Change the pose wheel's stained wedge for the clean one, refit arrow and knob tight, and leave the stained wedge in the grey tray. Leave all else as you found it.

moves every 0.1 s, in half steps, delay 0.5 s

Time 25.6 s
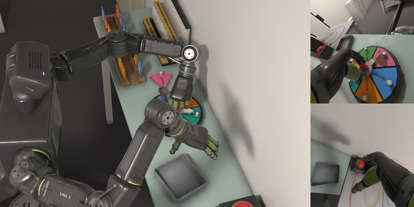C550 R539792452501600500600499506096t515488623i521606624m504606625r487607622l472604602e477791403 L534859552500600500532500595022t516471623i524434625m506434624r490460563l479461557e477818596

L500500500500416500500r500499498l500499498
L500500500500418498500
L500500500500418500500
L500502500500418500500m500513495r499499499l500499499e508468487
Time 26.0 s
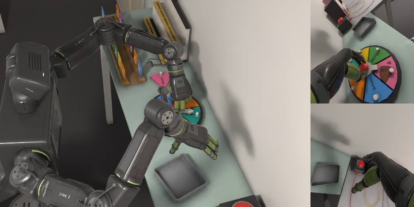C550 R539793452501600500600499506096t515488623i521606624m504606625r487607622l472604602e477791404 L534858552500600501461499592022t516471624i524434625m506434624r490460559l479460554e465816611

L500502500502414500500
L500502502502408500500
L500502502502400500500r500498499e549474446
L500502502502394500500
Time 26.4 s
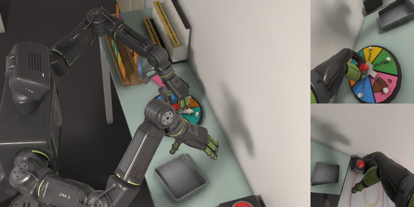C550 R539792452501600500600499506096t515488623i521606624m504606625r487607622l472604602e477791404 L534858551500600500414500552022t516471624i524435625m506434624r491459557l479459552e458809616

L500500502504390501500
L500500502504390503500e560490415
L499500504502390502500
L499500504502390500500e545484409
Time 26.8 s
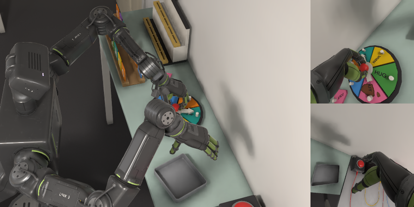C550 R539793452501600500600499506096t515488623i521606624m504606625r487607622l472604602e477791404 L534858551500600499401500489022t516471624i524435625m506434624r490459556l478459551e462803612

L497500504502390500500e536468401
L497500504502390502500e530474402
L497500504502390502500e526496411
L498498502502396500500t503476491i499510497m500510496
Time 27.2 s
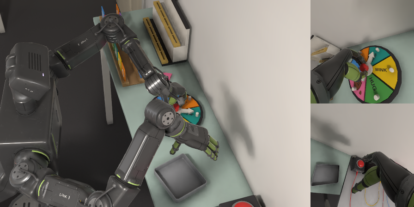C550 R539793452501600500600499506096t515488623i521606624m504606625r487607622l472604602e477791404 L534858551500600499439500421022t515471624i524435624m506434624r490457556l478459551e474799596

L496498501500434502500t501492498i500503499m500504499
Lt501501500i500499500m500499500
Lt501503500i499497500m500498500
hold
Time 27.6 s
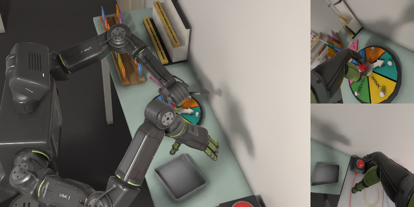C550 R539793451501600500600499506096t515488623i521606624m504606625r487607622l472604602e477791404 L534858551501600500515500401022t514471624i524435624m506434624r490457556l478459551e481794576

Lt501500500
L498500500500500500500i500502500m500501500
L498498500
hold
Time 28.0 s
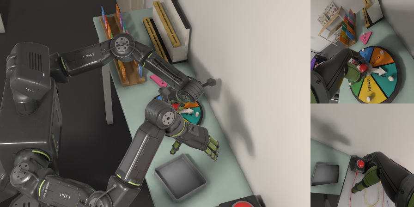C550 R539793452501600500600499506096t515488623i521606624m504606625r487607622l472604602e477791404 L534858551500600500552500414025t513473624i524434624m506433625r490457556l478459551e484797568

hold
hold
L498498502500544500500t500505500i500496500m500496500r500501504l500500502e489478516
L498500502500590500500t500506500i500493500m500495500l500501503
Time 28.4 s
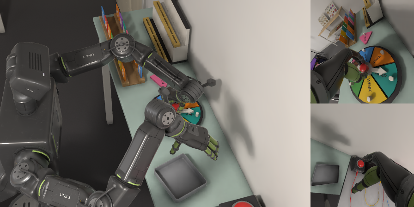C550 R539793452501600500600499506096t515488623i521606624m504606625r487607622l472604602e477791404 L534858551500600500552500414027t514474624i523433625m506432625r490457556l478459551e484797568

L495498503500606500500i500493500m500495500r500503505l501503504
L497498504498606502500t501502500r500501505l501502505e466466563
L498498502498608502500r500501505l500500503
L498498502500608500500r500500504l500500503e458482574
L498498502498606500500
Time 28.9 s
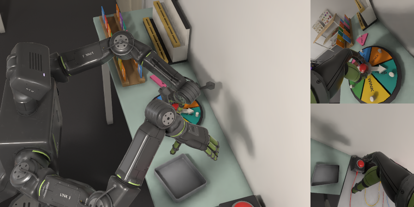C550 R539793452501600500600499506096t515488623i521606624m504606625r487607622l472604602e477791404 L534859551500600500531500405031t514476624i524432625m506430625r490458558l478459552e484795569

L498498502498606500500r500500502l500500502e448506586
L498498502498608500500
L498498502498606500500e447526578
L498498502498596500500
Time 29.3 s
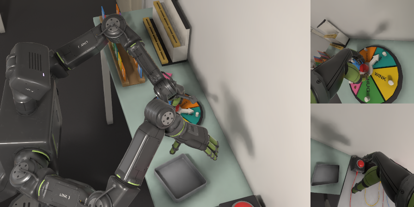C550 R539792452501600500600499506096t515488623i521606624m504606625r487607622l472604602e477791404 L534859551500600500452500412039t515480624i524426625m506427625r490460564l478461557e476788583

L500498502498588500500
L500498502498580500500
L500498502498574500500
L500498500498572500500
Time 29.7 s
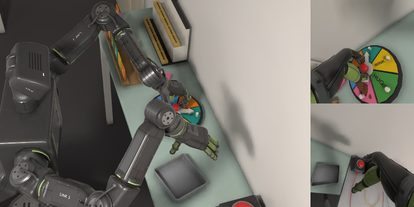C550 R539792452501600500600499506096t515488623i521606624m504606625r487607622l472604602e477791404 L534858551500600501403500474039t515480624i524426625m506427625r490460566l478461559e466789601

L500498500498574500500e508560512
L500498500498580500500e522578502
L500498502500584500500e532584490
L498498502500590500500
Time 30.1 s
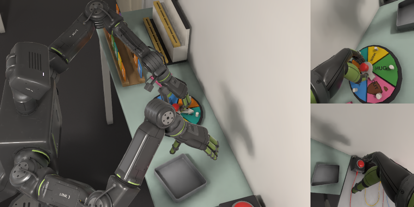C550 R539792452501600500600499506096t515488623i521606624m504606625r487607622l472604602e477791404 L534858551500600501407500537039t515480624i524426625m506427625r490460566l478460559e458795612

L498500502500598500500t500498500m500502500
L500498498500604500500t500496500i500503500m500504500
L500496498500606500500
L498496498500576500500
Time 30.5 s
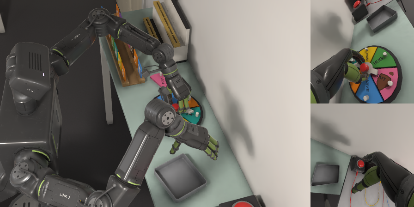C550 R539793452501600500600499506096t515488623i521606624m504606625r487607622l472604602e477791404 L534858551500600500442500582039t515480624i524426625m506427625r490460566l478460559e459808615

L496496497500534500500i500499500m500500501
Lt500493499i500502500m500503499r500500498l501500499
Lt500501500i500499501m500501500r499500500l501500500
Lt501491499i500504500m500505499r500500499l501500499
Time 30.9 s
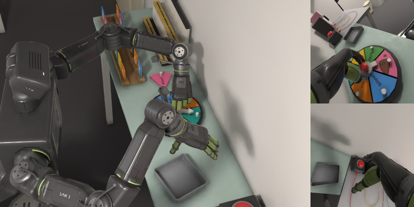C550 R539793452501600500600499506096t515488623i521606624m504606625r487607622l472604602e477791404 L534859552500600500512500599035t515478624i524427625m506429625r490460566l478460559e470817605

Lt502481494i499509498m500509497r500500497l500500498
Lt503470489i498515496m499514494
Lt502474491i499511497m499513495r500500497l501500497
L498496500500468498500t503473489i499512497m499515494r500500497e478494531
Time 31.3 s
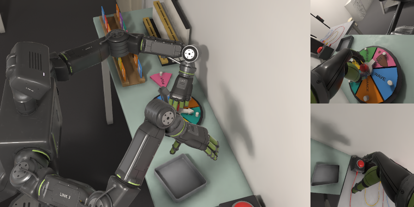C550 R539792452501600500600499506096t515488623i521606624m504606625r487607622l472604602e477791404 L534858552500600500536501593029t515474624i524429625m506431625r490460565l479460559e477818596

L498496498502424498500t503473489l501499498
L498498500500398500500t502471488i498514496m500516494r500500497l500500498
L498498500498394500500t500479493i499510498m500512496l500500498e437484568
L498498498500402500500i499509498r500499497l500500498
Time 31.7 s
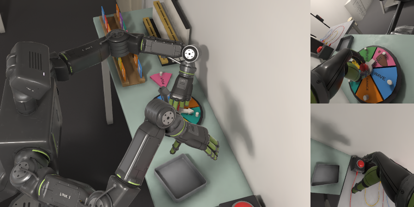C550 R539793452501600500600499506096t515488623i521606624m504606625r487607622l472604602e477791404 L534859552500600500536500593022t516470623i523433624m506433624r490460563l479460557e477818596

L498498498500412500500t501476491i499511497m499514495l500499498e457462533
L500500498498418500500t502471489i498513496m499516494r500499498l500499498
L500500498500420500500t503469488i498513496r500499498
L500500498500418500500t503469487l500499499
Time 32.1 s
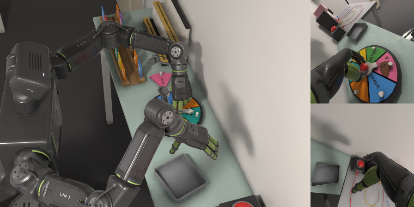C550 R539792452501600500600499506096t515488623i521606624m504606625r487607622l472604602e477791404 L534858552500600501480499598022t516470623i524433625m506434624r490460560l479460554e468817607

L500500500500418500500r499499499e504464489
L500500500502416500500
L500500500502412500500
L500500500502404500500e544472451
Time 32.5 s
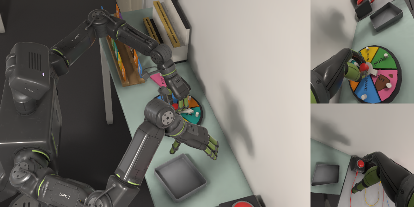C550 R539792452501600500600499506096t515488623i521606624m504606625r487607622l472604602e477791404 L534858551500600500425500566022t515471624i524434625m506434624r490459557l479459552e459810616

L500500500502396500500
L500500500502392500500
L500500502502390500500e561486413
L500498502504388501500
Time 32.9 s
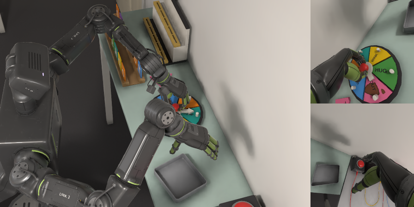C550 R539792452501600500600499506096t515488623i521606624m504606625r487607622l472604602e477791404 L534858551500600500401500511022t515471624i524434625m506434625r490458556l478458551e459802613

L500498502504388503500e553500408
L500500502502390502500e542484404
L498498502502390500500e530476402
L498496502502390500500e526496411
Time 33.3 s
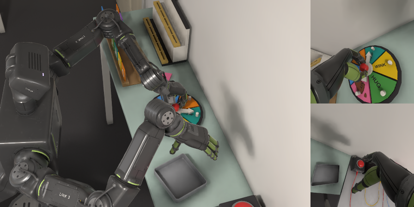C550 R539793452501600500600499506096t515488623i521606624m504606625r487607622l472604602e477791404 L534858551501600499421500439022t515471624i524434625m506434625r490458556l478458551e470798601

L498496500500390500500t503472489i498511496m500514494r500499500
L498496500500422502500t501487497i499505499m500507498
L496498499500466502500t500501500i500499500m500500499r500501500
Lt501503500i500498500m500498500r500501500
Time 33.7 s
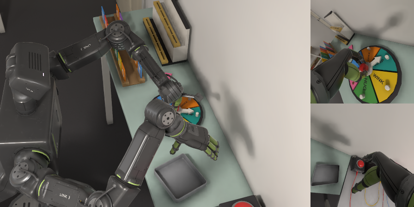C550 R539793452501600500600499506096t515488623i521606624m504606625r487607622l472604602e477791404 L534858551501600500490500401022t515471624i524434625m506434625r490458556l478458551e480795582

L496498499i500498500
hold
hold
hold
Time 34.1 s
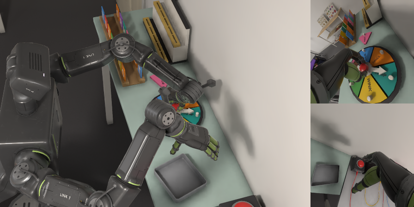C550 R539793452501600500600499506096t515488623i521606624m504606625r487607622l472604602e477791404 L534858551500600501552501415023t514471624i524434625m506433625r490457556l478458551e484798568

L498498502498544500500t500505500i500495500m500496500r500501502l500501501
L498498502498590500500t500506500i500494500m500495500l500500503e478460543
L495498503500608500500m500495500r500501506l500501503
L495498503500608502500i500499500l501502506
L498498502498608502500r500500503e461474570
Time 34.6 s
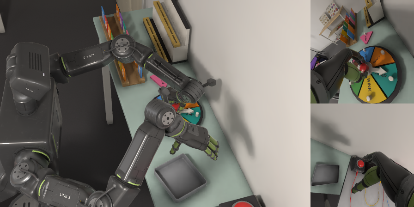C550 R539793452501600500600499506096t515488623i521606624m504606625r487607622l472604602e477791404 L534858551500600501553501415028t515474624i524431625m506431625r490459556l478458551e485798567

L498498502498608500500t500501501r500500502l500500503
L497500504500606500500m501500500r500500502l500500502
L498500502498606500500e450508584
L498498502498608502500r500500502
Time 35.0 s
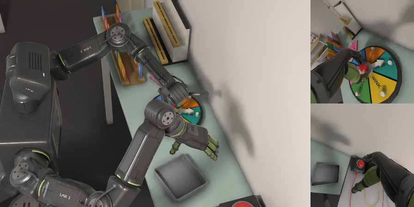C550 R539792452501600500600499506096t515488623i521606624m504606625r487607622l472604602e477791404 L534858551500600501492501400038t515479624i524426625m506426625r490460560l478459554e481792575

L498498502498606500500r500500502l501500501e445524577
L498498502498598500500
L498498502498588500500
L500498502498580500500
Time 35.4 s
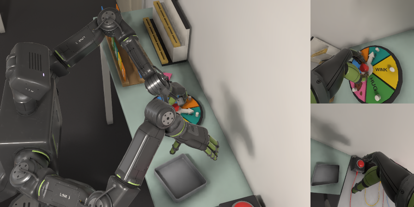C550 R539793452501600500600499506096t515488623i521606624m504606625r487607622l472604602e477791404 L534858551500600501422500437039t515480624i524427625m506426625r490460564l478460558e472789592

L502498502498576500500e485528524
L502498502498572500500
L500498500498574500500e508564514
L498498500498580502500e522584504
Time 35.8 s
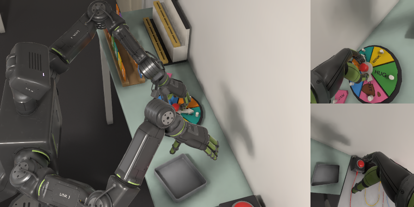C550 R539792452501600500600499506096t515488623i521606624m504606625r487607622l472604602e477791404 L534858551500600501400500508039t515480625i524427625m507426625r490460566l479461560e461793608

L498500502500582502500e530582489
L500498500500590500500
L498498502500600500500t500497500i500501501m500502500
L498496500498606500500t500496499i500501500
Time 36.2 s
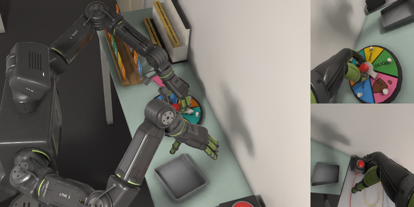C550 R539792452501600500600499506096t515488623i521606624m504606625r487607622l472604602e477791404 L534858551500600501420500561039t515480625i524427625m507426625r490460566l479461560e457799614

L498498500498606500500t500498500
L498498498500576500500t500495499i500503499m500502499
L498496498500534498500t500501500i500500501m500501500
Lt500495499i500502500m500503499
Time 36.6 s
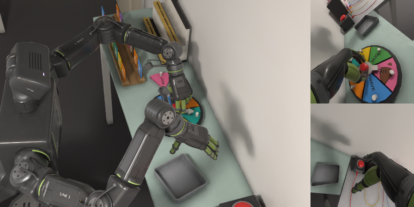C550 R539793452501600500600499506096t515488623i521606624m504606625r487607622l472604602e477791404 L534858552499600501473499596039t515480625i524427625m507426625r490460566l479461560e464815612

L498498502502500500500t500501500i500500501m500500501
Lt500497501i500506500m500504501
L500498500t500498501i500505500m500504501
Lt500497501i500506500m500506500
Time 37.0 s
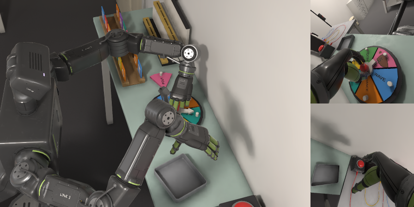C550 R540793452501600500600499506096t515488623i521606624m504606625r487607622l472604602e477791404 L534858551500600499535501594033t515476624i524429625m507428625r490460566l479461560e476818597

Lt500495500i500501500m500506500
Lt500494499i499504499m500503499
Lt501486496i499507498m499506497r500500498l500500498
Lt502479493i498511497m499510495r500500497
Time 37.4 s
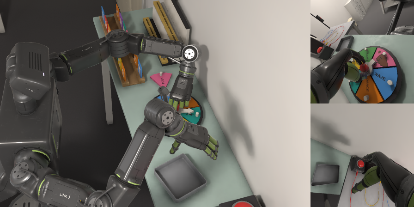C550 R539792452501600500600499506096t515488623i521606624m504606625r487607622l472604602e477791404 L534858552500600500536500593029t515475624i524432626m507431626r490460566l479461560e477818596

L498498500500498500500t502479492i499512496m499511495l501500497
L498498500500468498500t502479493i498513496m500512496r500500497e480494531
L498496500500424498500r500500497l501499497
L498496500500400500500
L498498500500396500500t502478493r500500497l500500498e435484567
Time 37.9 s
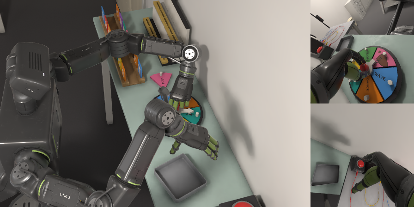C550 R539793452501600500600499506096t515488623i521606624m504606625r487607622l472604602e477791404 L534858552500600500536500593023t515472625i524434626m506434626r490460565l479461559e477818596

L498496500500402500500m499510496r500499497l500500498
L498496500500410500500e457468535
L498498500500414498500r500499498l500499498
L498498500500418498500
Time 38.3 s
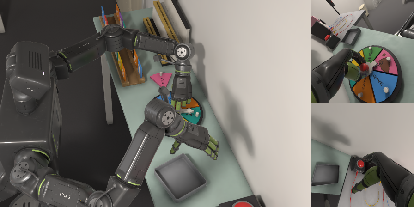C550 R539792452501600500600499506096t515488623i521606624m504606625r487607622l472604602e477791403 L534858552500600501500499600022t515471624i524435625m507435625r490460561l479460556e472817603

L498498500500420500500e494464497
L498498500500418500500r500499499l500499499
L498498500500414500500e519464475
L498498498500410500500
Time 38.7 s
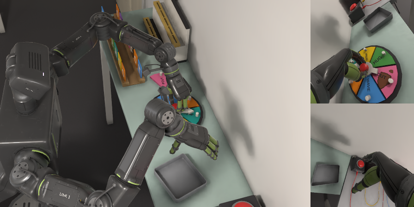C550 R539792452501600500600499506096t515488623i521606624m504606625r487607622l472604602e477791404 L534858552499600501435499576022t515471624i524435625m506435625r490459558l479460553e461812615

L498498500502402500500r499499499l500500499
L500498500502394500500e557476433
L500498500502392500500
L498498500502392500500
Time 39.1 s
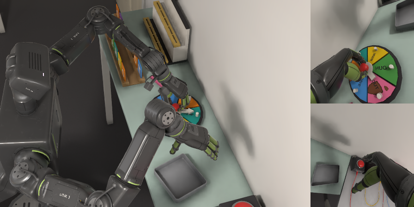C550 R539793452501600500600499506096t515488623i521606624m504606625r487607622l472604602e477791404 L534858551500600500403500526022t515471624i524435625m506435625r490459557l478459552e458805615

L498496500500390500500e554496416
L498498500500390500500e547490411
L498498500502392500500e536472403
L498496500502392500500e528472403
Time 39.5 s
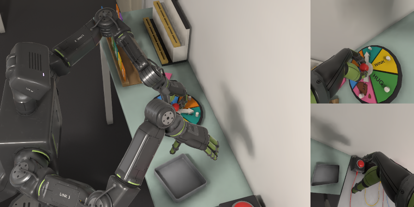C550 R539793452501600500600499506096t515488623i521606624m504606625r487607622l472604602e477791404 L534858551500600500411500453022t515472624i524435625m506435625r490458556l478458551e467799605

L498494498502392498500
L498494498500398498500
L498496500500434500500e515522462
L498492500500476500500
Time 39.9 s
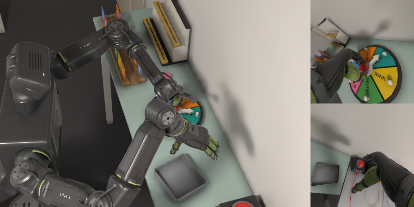C550 R539793452501600500600499506096t515488623i521606624m504606625r487607622l472604602e477791404 L534858551500600500473499404022t515472624i523435625m506435625r490458556l478458551e478797587

L498490500
hold
L498498502
Lt501478493i499511497r500499500
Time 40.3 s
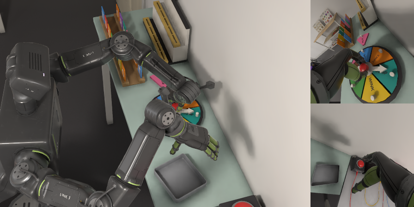C550 R539793452501600500600499506096t515488623i521606624m504606625r487607622l472604602e477791404 L534858551500600500547500412022t515471624i523435625m506435625r490458556l478458551e484797570

L497496504
L497482504500502500500
L493468505500506500500
L479470516500528500500e478460531
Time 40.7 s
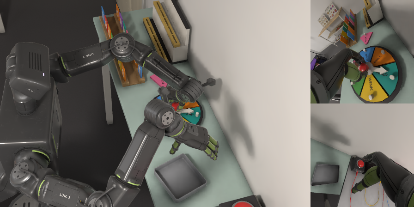C550 R539792452501600500600499506096t515488623i521606624m504606625r487607622l472604602e477791404 L534857550500600500551500414022t515471624i523435625m506435625r490458556l478458551e484797568

L460482531500552500500e461440558
L450492542498562500500e452446575
L449496544498564502500e449462580
L450498542500566502500
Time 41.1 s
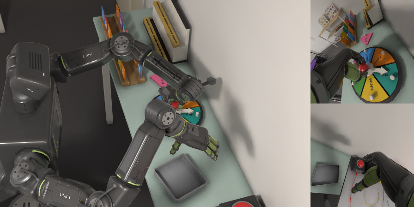C550 R539793452501600500600499506096t515488623i521606624m504606625r487607622l472604602e477791404 L534855551500600500550500413021t515471624i524435625m506435625r490457556l478458551e484796568

L450500540500566502500
L450500538500564502500
L450498538500564500500
L450500538500564500500
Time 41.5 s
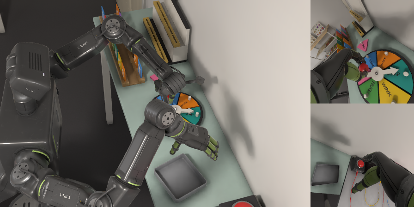C550 R539793452501600500600499506096t515488623i521606624m504606625r487607622l472604602e477791404 L526851557501600500514500401021t515471624i524435625m506435625r490457556l478458551e477786579

L450506538500564502500
L459530533500554502500
L469558525498540500500e454570561
L482566511500524500500e483570540
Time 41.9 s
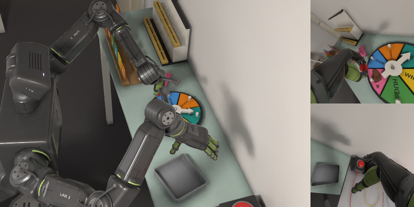C550 R539793452501600500600499506096t515488623i521606624m504606625r487607622l472604602e477791404 L516852566500600500465500406021t515471624i524435625m506435625r490457556l478458551e464783598

L491556502500508500500e501546516
L498532500
hold
hold
